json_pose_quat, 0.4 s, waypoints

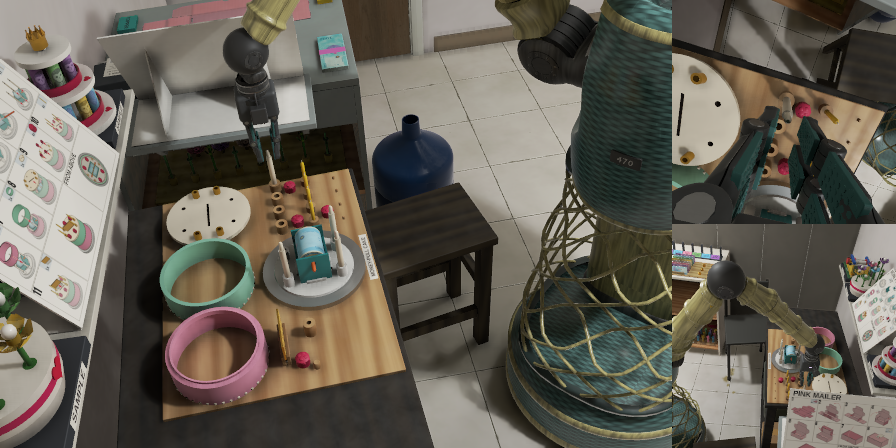R 540 -627 143, 0 -1 -100, -76 65 0, 22. Camera 1337 366 1104, -50 -52 -69, -64 76 -11
{"arm": {"position": [0.540, -0.627, 0.143], "rotation": [0.001, 0.419, -0.908, 0.003], "gripper": 0.022}}

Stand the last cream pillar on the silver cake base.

{"arm": {"position": [0.542, -0.628, 0.125], "rotation": [-0.002, 0.416, -0.909, 0.003]}}
